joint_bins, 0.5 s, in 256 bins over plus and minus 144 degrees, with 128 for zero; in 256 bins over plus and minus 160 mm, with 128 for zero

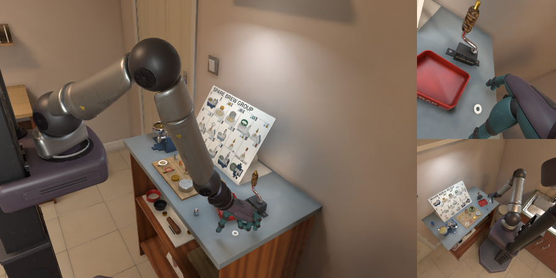R joints 61 60 19 106 -10 -17 -22, 450 -313 32, 0 1 -100, 91 -40 0, 96, tips 16 -12 123, 24 106 124, 6 106 126, -10 40 66, -22 39 60. Torso joints 833. Base. Camera -29 -757 713, 53 69 -49, 81 -58 6

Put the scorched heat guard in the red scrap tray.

140 130 143 134 135 117 143 159 127 147 129 128 107 129 128 110 127 128 128 128 128 128 128 128 128 128 128
